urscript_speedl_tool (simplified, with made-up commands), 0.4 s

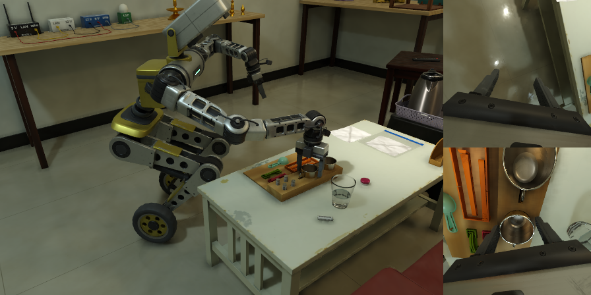R 313 726 1157, -1 100 -1, 81 0 -59, 74. L 187 607 1707, 34 94 -7, 4 -8 -100, 74. Base. Camera 780, -2 47 88, 100 3 0

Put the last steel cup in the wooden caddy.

right: speedl(in_tool([-0.004, -0.005, -0.093, 0.00, 0.00, 0.00]), a=5)
right: rq_move(84)
left: speedl(in_tool([0.000, 0.000, 0.000, 0.00, 0.00, 0.00]), a=5)
left: rq_move(84)
set_base([0.000, 0.000, 0.000])
